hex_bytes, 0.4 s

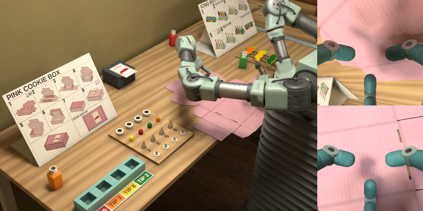R 422 1051 1553, -45 71 54, 89 35 29, 44, tips 0 -30 132, 26 15 133, -26 15 133. L 196 1058 1669, 30 91 30, -63 42 -65, 44, tips 0 30 133, 26 -15 133, -26 -15 132. Base. Camera 1123, 1 59 81, 100 -1 0

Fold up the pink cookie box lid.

7F181D7BE804804801B088008008008008008008008008008457DC7DF7FD7EE808B0E8008008008008008008008008003EE710806
